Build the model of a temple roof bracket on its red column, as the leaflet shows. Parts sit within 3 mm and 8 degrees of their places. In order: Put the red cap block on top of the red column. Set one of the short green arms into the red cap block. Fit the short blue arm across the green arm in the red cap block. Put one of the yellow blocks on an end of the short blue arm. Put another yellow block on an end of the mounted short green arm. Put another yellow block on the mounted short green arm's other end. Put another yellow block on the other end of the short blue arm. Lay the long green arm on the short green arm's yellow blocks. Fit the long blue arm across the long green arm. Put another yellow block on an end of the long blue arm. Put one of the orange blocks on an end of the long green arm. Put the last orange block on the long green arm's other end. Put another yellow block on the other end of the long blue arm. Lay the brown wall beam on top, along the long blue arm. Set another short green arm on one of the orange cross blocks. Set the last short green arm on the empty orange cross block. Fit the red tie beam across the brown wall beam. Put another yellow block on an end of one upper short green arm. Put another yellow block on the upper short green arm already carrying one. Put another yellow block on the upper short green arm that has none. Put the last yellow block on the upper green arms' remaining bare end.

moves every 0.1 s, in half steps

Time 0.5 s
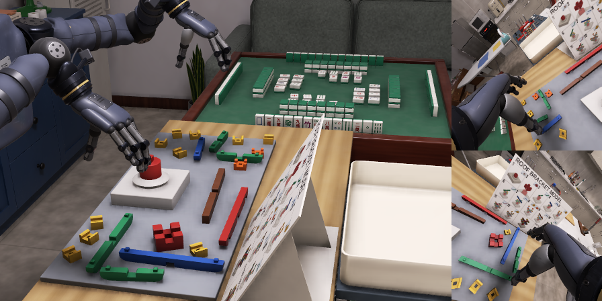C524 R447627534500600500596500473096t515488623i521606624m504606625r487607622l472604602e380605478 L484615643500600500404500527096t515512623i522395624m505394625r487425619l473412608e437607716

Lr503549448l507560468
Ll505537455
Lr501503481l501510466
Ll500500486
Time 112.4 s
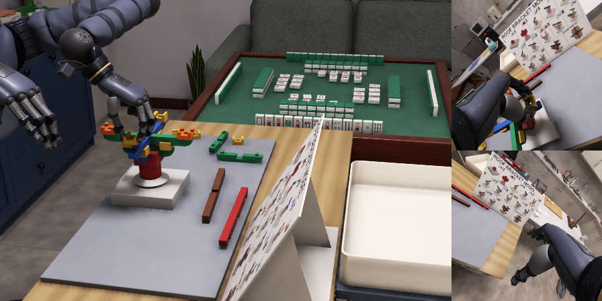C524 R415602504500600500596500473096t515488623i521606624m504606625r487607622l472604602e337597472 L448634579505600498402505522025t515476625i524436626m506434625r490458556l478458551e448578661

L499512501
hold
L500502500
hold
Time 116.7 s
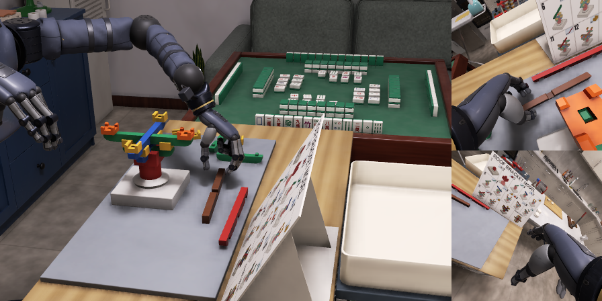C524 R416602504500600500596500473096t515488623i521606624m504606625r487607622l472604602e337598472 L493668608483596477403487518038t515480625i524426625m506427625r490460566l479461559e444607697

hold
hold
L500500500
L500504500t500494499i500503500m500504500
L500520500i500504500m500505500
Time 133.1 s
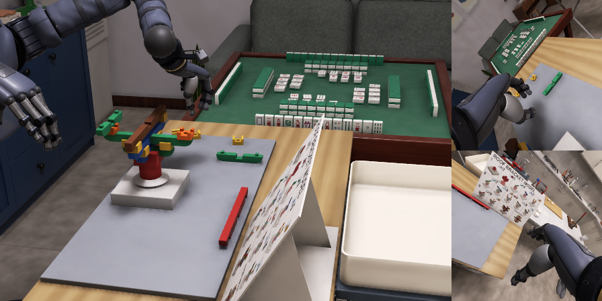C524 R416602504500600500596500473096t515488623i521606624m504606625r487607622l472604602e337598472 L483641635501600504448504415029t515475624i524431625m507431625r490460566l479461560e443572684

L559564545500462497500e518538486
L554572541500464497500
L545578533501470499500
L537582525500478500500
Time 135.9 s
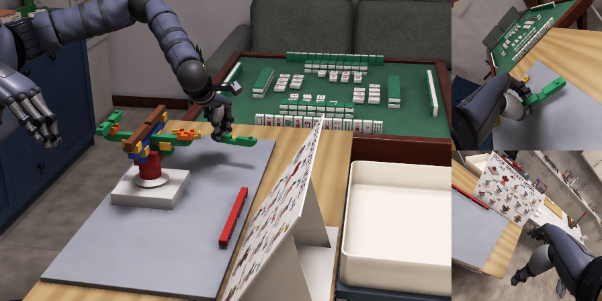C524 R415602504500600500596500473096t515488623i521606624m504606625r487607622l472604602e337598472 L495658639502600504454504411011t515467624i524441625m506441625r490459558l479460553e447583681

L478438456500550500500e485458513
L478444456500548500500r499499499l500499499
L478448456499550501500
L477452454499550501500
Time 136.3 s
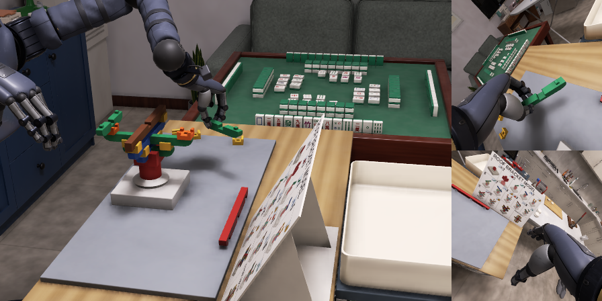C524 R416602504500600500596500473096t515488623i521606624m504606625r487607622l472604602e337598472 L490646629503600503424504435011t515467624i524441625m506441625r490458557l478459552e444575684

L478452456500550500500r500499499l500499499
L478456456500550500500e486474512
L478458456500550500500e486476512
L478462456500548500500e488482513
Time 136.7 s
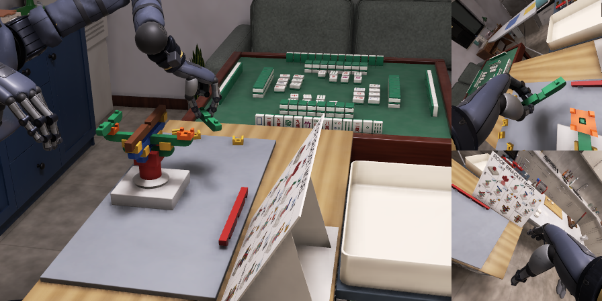C524 R416602504500600500596500473096t515488623i521606624m504606625r487607622l472604602e336597472 L485636619504600501406505467011t515467624i524441625m506441625r490458556l478458551e441570687

L478464456500548500500e489488515
L478470456499550501500e491492513
L478476456499548501500
L480494460500544500500
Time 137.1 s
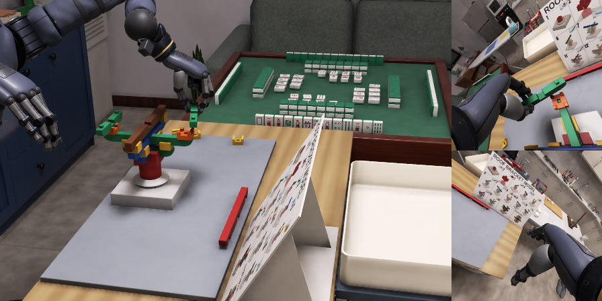C524 R416602504500600500596500473096t515488623i521606624m504606625r487607622l472604602e337598472 L480629609504600500400504504011t515467624i524441625m506441625r490457556l478458551e439568689

L484510467499538499500
L491516481497522500500
L497514494499508501500
L500510500
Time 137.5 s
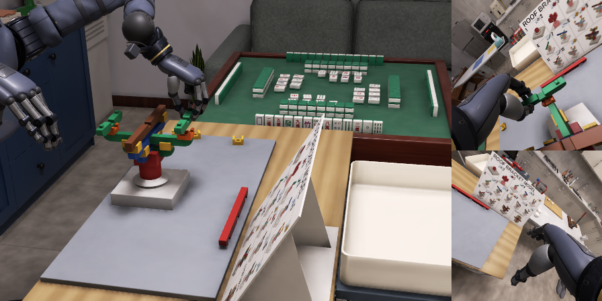C524 R416602504500600500596500473096t515488623i521606624m504606625r487607622l472604602e337598472 L478632605504600499403504522011t515467624i524441625m506441625r490457556l478458551e440570690

hold
hold
hold
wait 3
L501502499499502499500
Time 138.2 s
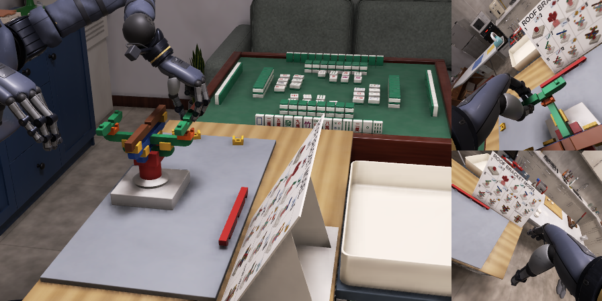C524 R416602504500600500596500473096t515488623i521606624m504606625r487607622l472604602e337598472 L478632605504600499403504522011t515467624i524441625m506441625r490457556l478458551e440571690

L503504497
L501508499497502500500
L500510500
L499512501500500500500
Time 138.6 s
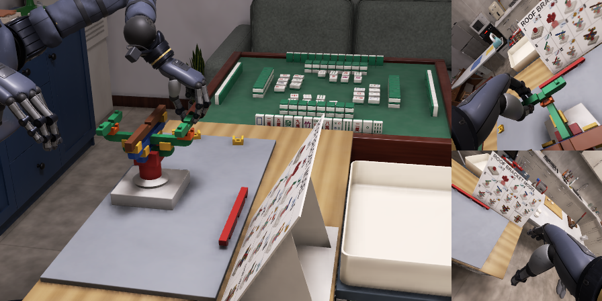C524 R416602504500600500596500473096t515488623i521606624m504606625r487607622l472604602e337598472 L478634604504600497403505523011t515467624i524441625m506441625r490457556l478458551e440572691

L497512503
hold
hold
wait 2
L499500499
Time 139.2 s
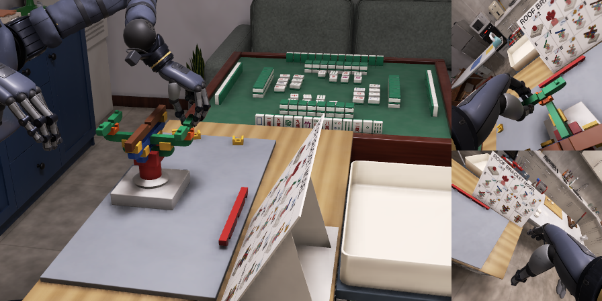C524 R416602504500600500596500473096t515488623i521606624m504606625r487607622l472604602e337598472 L478635605505600497403505523011t515467624i524441625m506441625r490457556l478458551e441573691

hold
hold
Lt500484495r500499500
Lt500488496i499507498m500506498
Lt500496499i500502499m500502499r499500500
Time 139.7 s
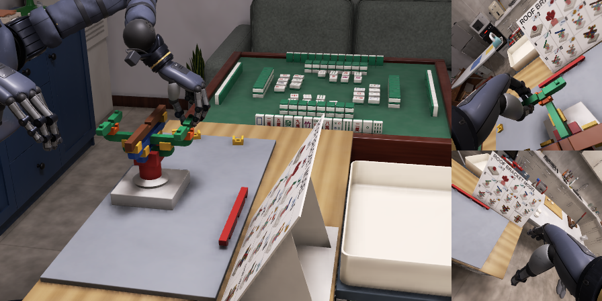C524 R416602504500600500596500473096t515488623i521606624m504606625r487607622l472604602e337598472 L478636604505600497403505523011t514467624i524441626m506441626r490457556l478458551e441573691

L500502500t500501500i500499500m500499500r500501500
Lt500502500i500498500m500498500
L500496500t500503500i500497500m500497500
L500474500t500504500i500496500m500496500
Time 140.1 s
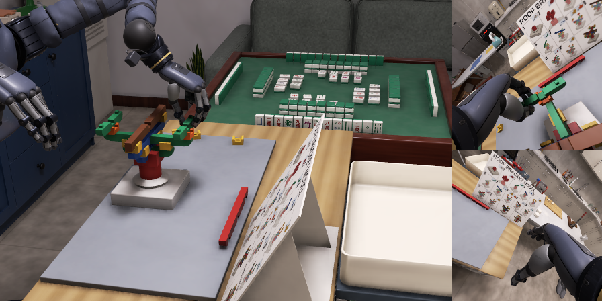C524 R416602504500600500596500473096t515488623i521606624m504606625r487607622l472604602e337598472 L478636604504600497403505523016t514470624i524439626m507439626r490458556l478458551e441573691

L504454498i500494500m500495500r500501504l501502502e490476499
L522458485502498504500t501501500l501503504e498476482
L540478468502498507500i499498500r500501507l500501504e511490458
L555516455503500511500r500501505l500501503e524512441
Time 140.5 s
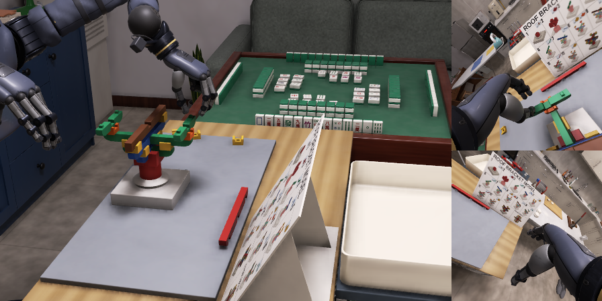C524 R415602504500600500596500473096t515488623i521606624m504606625r487607622l472604602e336597472 L482628601502600498403502522024t515473624i524434626m507434626r490459561l478460554e441569686

L563550449503500511500r500501504e531530431
L563570452502500510500r500500502l500500502e531540428
L557576455503498508500r500500502l500500502
L553580459503498508500
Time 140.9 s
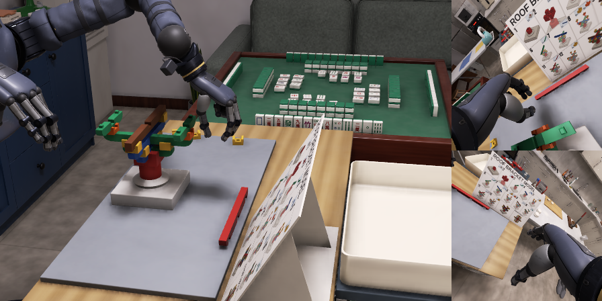C524 R416602504500600500596500473096t515488623i521606624m504606625r487607622l472604602e337598472 L495641591493600501403493522023t515473624i523434626m507434626r490460565l478460557e447577671

L549586461502500507500l501500502
L544590467502500507500
L537590471502500504500e510558441
L525578482500500503500e505548459
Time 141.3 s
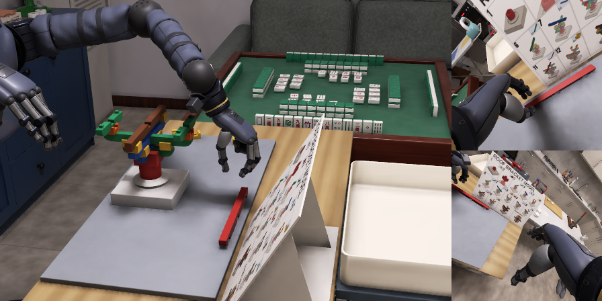C524 R416602504500600500596500473096t515488623i521606624m504606625r487607622l472604602e337597472 L504660583487599503403487522023t515472624i523434626m507434626r490460566l479460559e450590657

L511558491e503534476
L504530498
hold
hold
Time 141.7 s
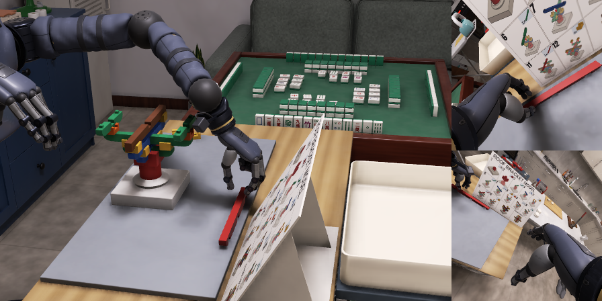C524 R416602504500600500596500473096t515488623i521606624m504606625r487607622l472604602e337598472 L506668582487599503403486522023t515472624i523434626m507434626r490460566l479460559e450595654

L500500500
L500504500t500499500i500501500m500502500
L500520500m500501500
L500536500501498501500
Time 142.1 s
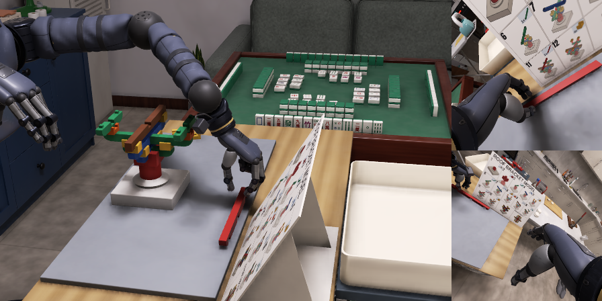C524 R415602504500600500596500473096t515488623i521606624m504606625r487607622l472604602e337598472 L506669582487599503403487522022t515472624i523434626m507435626r490460566l479460559e450596654

L500540500
L501534499500500500500
L500520500
hold
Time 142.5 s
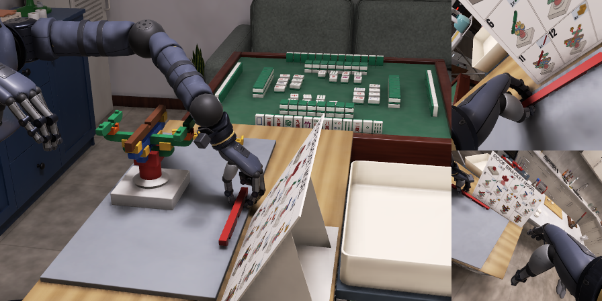C524 R416602504500600500596500473096t515488623i521606624m504606625r487607622l472604602e337598472 L506676581486599503403486521022t515472624i523435626m507435626r490460566l479460559e450600653

hold
hold
Lt500495500i500505500m500506500
hold
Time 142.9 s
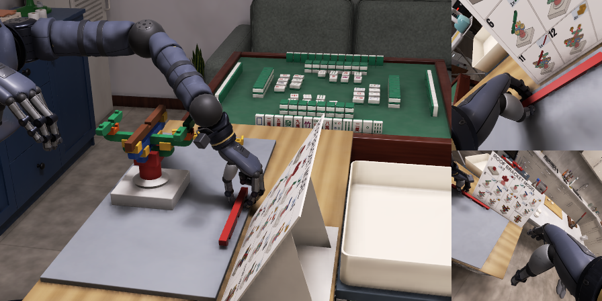C524 R416602504500600500596500473096t515488623i521606624m504606625r487607622l472604602e337598472 L506676582486599503403486521016t515469624i523437626m507438626r490460566l479460559e450600653

Li500506500m500506499
Lt500501500i500506500m500502499
Lt500499500i500502500m500502499
Lt500491498i500503499m499504499r500500499
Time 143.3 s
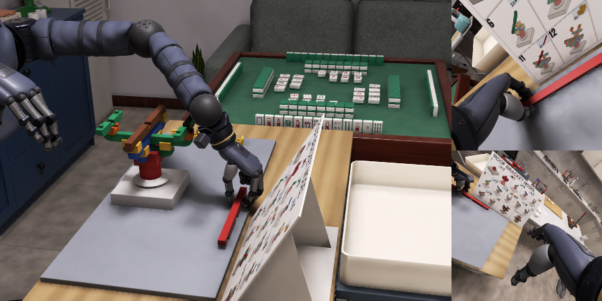C524 R416602504500600500596500473096t515488623i521606624m504606625r487607622l472604602e337598472 L506676582486599503403486521014t515470625i524441626m507441625r490460566l479460559e450600653

Lt501483495i499504497m499507497r500500497l500500498
Lt502480493i499507497m499509496
L500488500t502482494r500500497l501500497
L500464500i498509497m500510495r500500497
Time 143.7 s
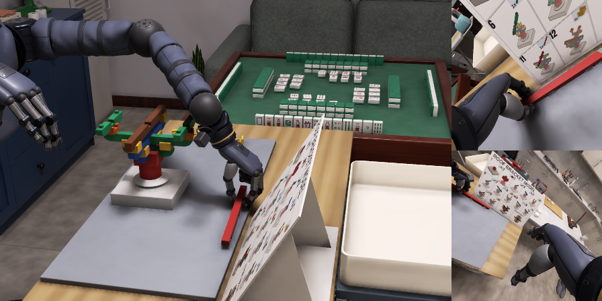C524 R416602504500600500596500473096t515488623i521606624m504606625r487607622l472604602e337598472 L506675582486599503403486521011t516467624i524440625m506441625r490460562l479460556e450600653

L499438501500502500500m500510496r500500497l501500498
L496420502500506500500r500500497l500500498e496450516
L489410503500512500500
L480402507499520499500i499509497r500499497l500500498
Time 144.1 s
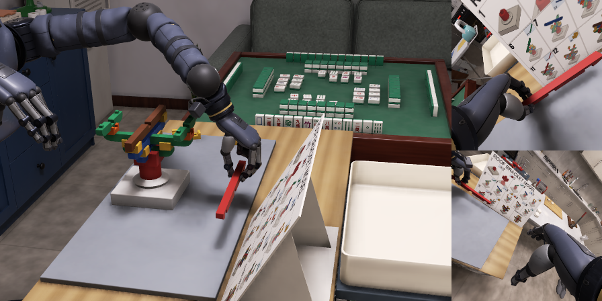C524 R416602504500600500596500473096t515488623i521606624m504606625r487607622l472604602e337598472 L504657582487599504405486527011t516467624i523440625m507441626r491460559l479460554e450590656

L472402510499530499500
L465406514499540499500
L460414517499546499500t500483494r499499499l500499499e489462557
L457426518499550499500
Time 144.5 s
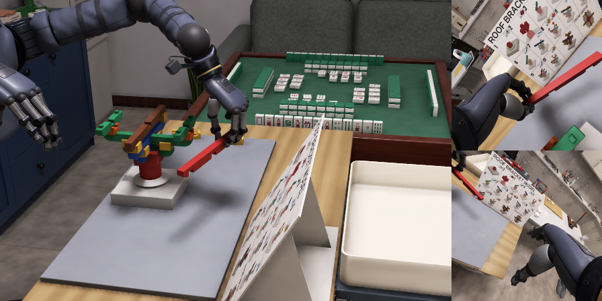C524 R416602504500600500596500473096t515488623i521606624m504606625r487607622l472604602e337598472 L497637585491599506417489555011t516467624i524441625m507441626r490459557l479460552e448581668

L455438516499550499500
L457448518499550499500r500499499l500499499
L457454518499550499500
L457462518497550500500
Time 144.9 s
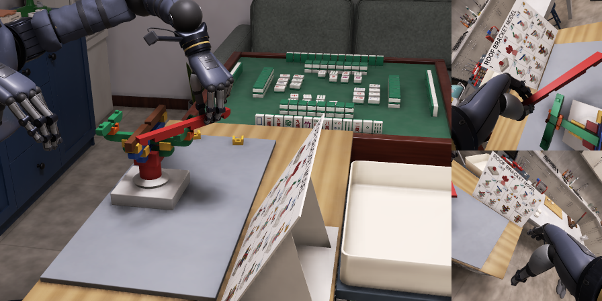C524 R416602504500600500596500473096t515488623i521606624m504606625r487607622l472604602e337598472 L487626589495600508443491582011t516467624i524441625m507441626r490458556l478458551e446579679

L457468518497552500500e493504534
L457474518497552500500
L457478518497550500500
L456486519497550500500
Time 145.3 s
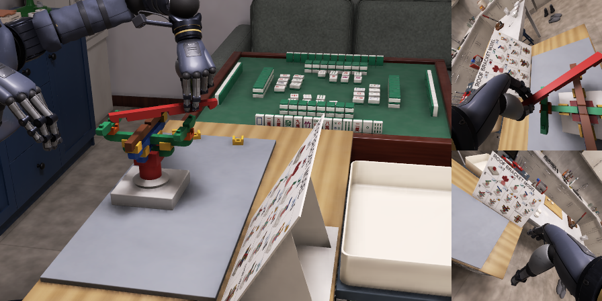C524 R415602504500600500596500473096t515488623i521606624m504606625r487607622l472604602e337598472 L478621593499600507478493597011t516467624i524441625m507441626r490458556l478458551e445581686

L458492519497550500500
L458500519499550501500
L461518516499546501500e501520511
L467542513499538501500
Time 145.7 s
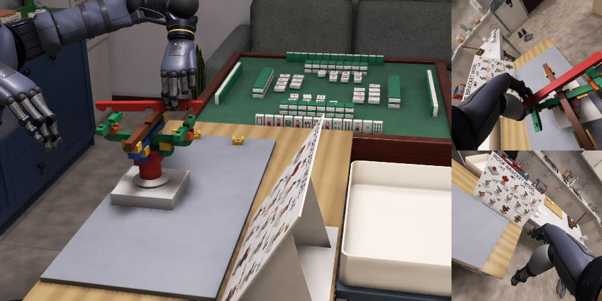C524 R415602504500600500596500473096t515488623i521606624m504606625r487607622l472604602e337598472 L469623597501600505513495599011t516467624i524441625m507441626r490458556l478458551e445586689

L476546511499526501500
L490530505499512501500
L499512501
L500504500500500500500
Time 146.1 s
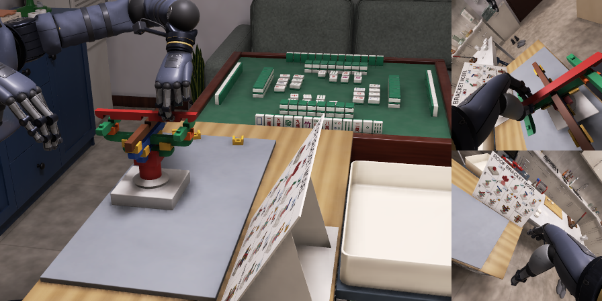C524 R416602504500600500596500473096t515488623i521606624m504606625r487607622l472604602e337598472 L467629598501600504521495598011t515467624i524441625m507441626r490458556l478458551e445591691

hold
Lm499510495r500499499
L500500500
hold
hold
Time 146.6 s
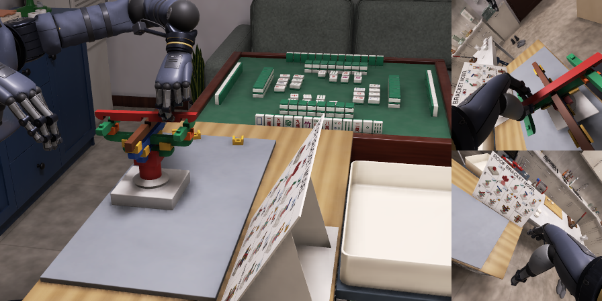C524 R416602504500600500596500473096t515488623i521606624m504606625r487607622l472604602e337598472 L467629598501600505521495598011t515467624i524441625m507441625r490457556l478458551e445591691

hold
L500500500500502500500
L500500500499504501500
L500502500
L500504500
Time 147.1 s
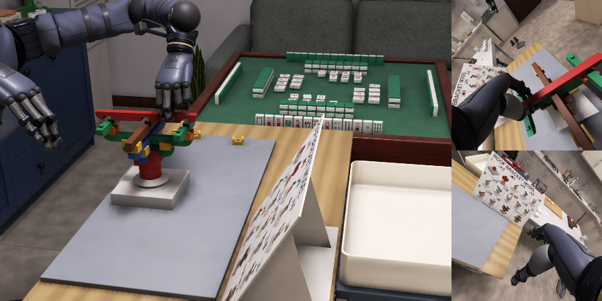C524 R416602504500600500596500473096t515488623i521606624m504606625r487607622l472604602e337598472 L467629598501600504523496597011t515467624i524441625m507441625r490457556l478458551e446591690

L500508500
L499512499
L500512500
L499512501
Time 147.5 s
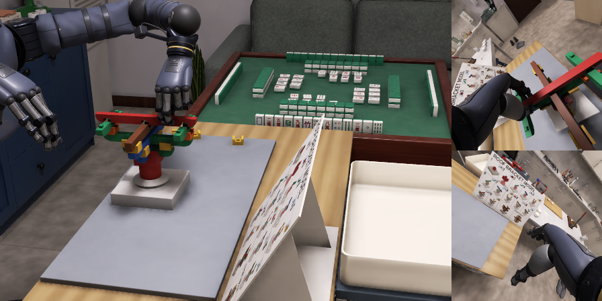C524 R416602504500600500596500473096t515488623i521606624m504606625r487607622l472604602e337598472 L467631597501600504523496597011t515467624i524441625m507441625r490457556l478458551e446592690

L499514501
L500514500
L500512500
L500512500
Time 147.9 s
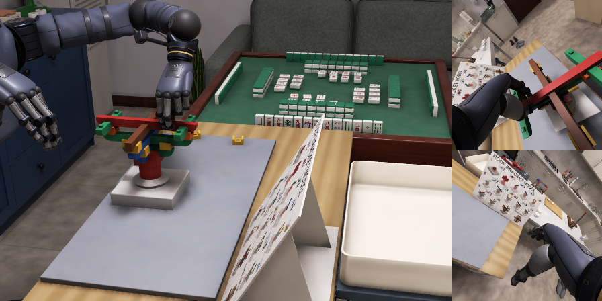C524 R416602504500600500596500473096t515488623i521606624m504606625r487607622l472604602e337598472 L467634598501600504523496597011t515467624i524441625m507441625r490457556l478458551e446594691

hold
hold
hold
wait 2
L499502501t501492498i499504499m499505498
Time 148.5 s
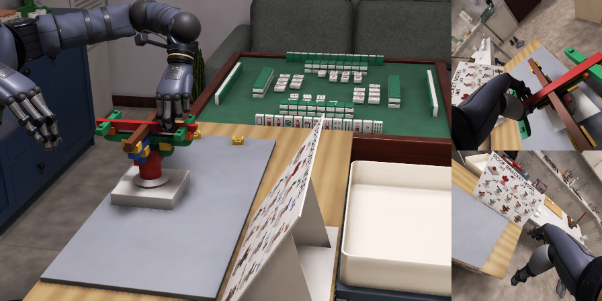C524 R416602504500600500596500473096t515488623i521606624m504606625r487607622l472604602e337598472 L467635598501600504523496597011t515467624i524441625m507441625r490457556l478458551e446594691

Lt499500500i500501500m500501500
Lt500501500i500499500m500499500
L500498500t500502500i500497500m500497500
L500486500t500503500i500496500m500496500
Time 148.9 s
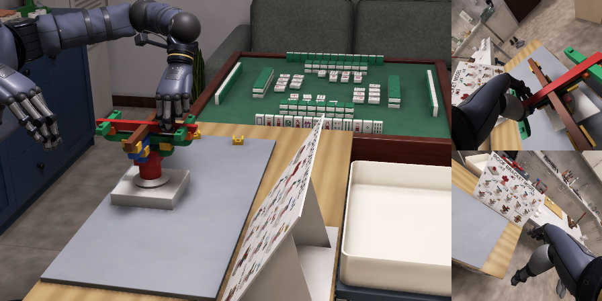C524 R416602504500600500596500473096t515488623i521606624m504606625r487607622l472604602e337598472 L467635598500600504523496597016t515470624i524438626m507439626r490457556l478458551e446594691

L500470503t500507500i500492500m500491500r500501502l500501501
L495454520t500511500i500488500m500487500r500502506l500501504e491476516
L491446543r500501504l500501503e483474533
L485458570499498501500t500505500r500501503l501501505e473488556
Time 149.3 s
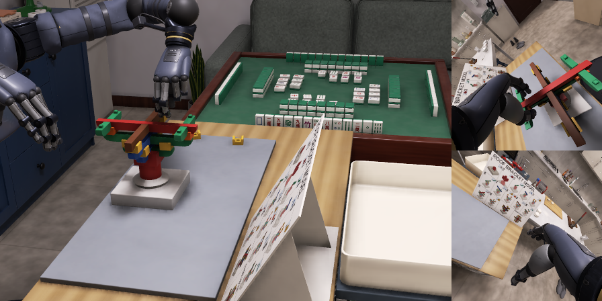C524 R416602504500600500596500473096t515488623i521606624m504606625r487607622l472604602e337597472 L466625604501600504523496597039t515480625i524426626m507426626r490459560l478460554e444590695

L482476589496498502500r500501505l500500503e462500574
L482494597m499500500l500500503
L481506599497498500500r500500504
L478518596
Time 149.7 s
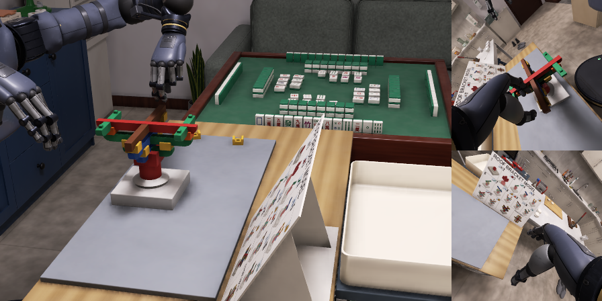C524 R416602504500600500596500473096t515488623i521606624m504606625r487607622l472604602e336597472 L462625625500600501521499598040t515481625i524426626m506425626r490460565l478460558e434592712

L479524594499498501500l501500501
L482530591496498502500
L482536591l500501501
L482544589499498501500l500501501
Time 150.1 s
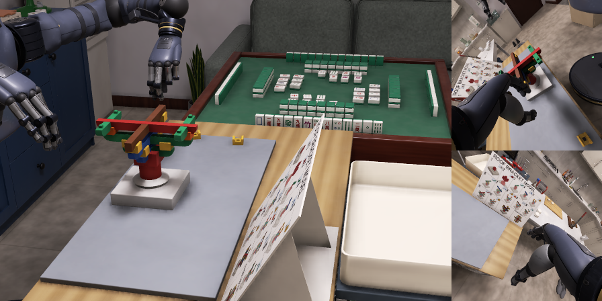C524 R416602504500600500596500473096t515488623i521606624m504606625r487607622l472604602e336597472 L457632645500600499520501598040t515481625i524426626m506425626r490460566l478460559e420598727

L483550584499498501500
L484558577499498501500
L485564573497498500500
L486572566
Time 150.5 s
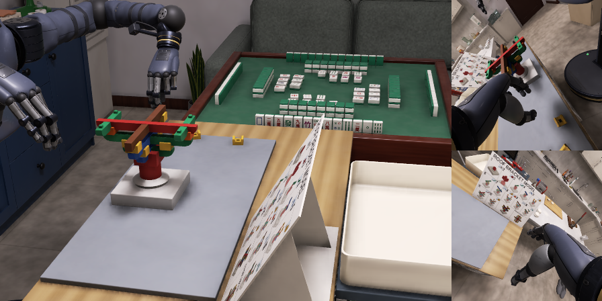C524 R416602504500600500596500473096t515488623i521606624m504606625r487607622l472604602e336597472 L454645662500600497518503598040t515481625i524426626m506425626r490460566l479461560e405602737

L487578559499500501500
L491584546499500501500
L493588534
L495576520
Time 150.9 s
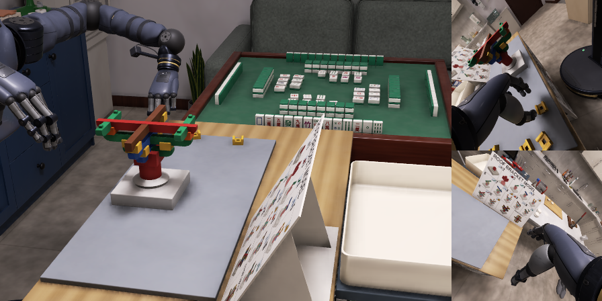C524 R416602504500600500596500473096t515488623i521606624m504606625r487607622l472604602e336597472 L452664671499600496518504598040t515481625i524426626m506425626r490460566l479461560e398603740

L498554509
L500528503
hold
hold
hold
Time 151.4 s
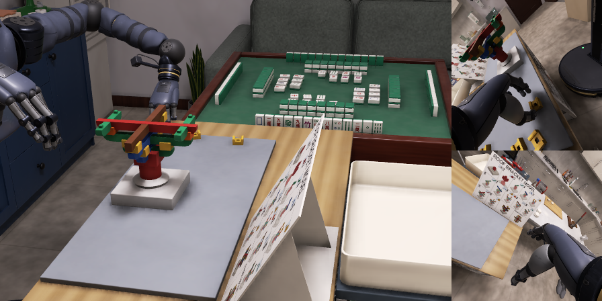C524 R415602504500600500596500473096t515488623i521606624m504606625r487607622l472604602e337597472 L452669671499600496518504598040t515481625i524426626m506425626r490460566l479461560e398604740

hold
L500518497t500495500i500505500m500505500
L500536497500498500500t500494500i500506500m500506500
L501540499i500506500m500506500
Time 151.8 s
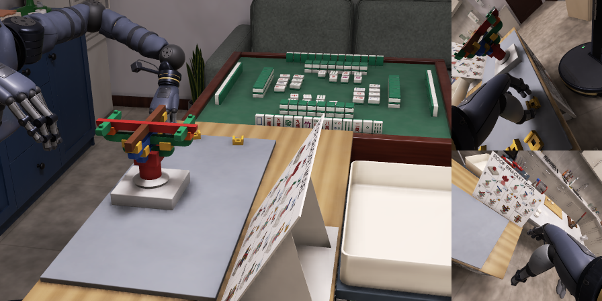C524 R416602504500600500596500473096t515488623i521606624m504606625r487607622l472604602e337597472 L452674671499600496518504598031t515476625i524431626m506430626r490460566l479461560e399604740

L501532501t500495500i500506500m500506500
L500518500t500495500i500506500m500506500
Lt500495500i500506500m500506500
Lt500499499i500502499m500502499
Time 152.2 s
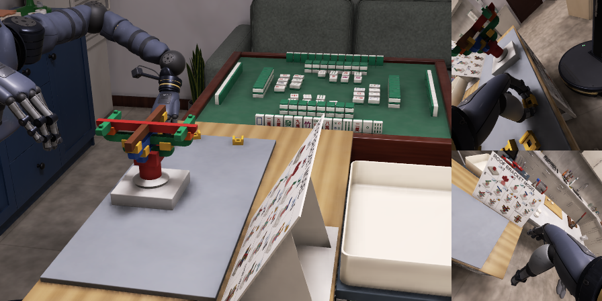C524 R415602504500600500596500473096t515488623i521606624m504606625r487607622l472604602e337597472 L452677671499600496517504598023t515474625i524436626m506436626r490460566l479461560e400605739

Lt500494498i500503499m500502498r500500499l500500499
Lt501489497i499504499m500504498r500500497l501500497
Lt501486497i499505499m500505498
Lt501488497i499506498r500500497l501499497
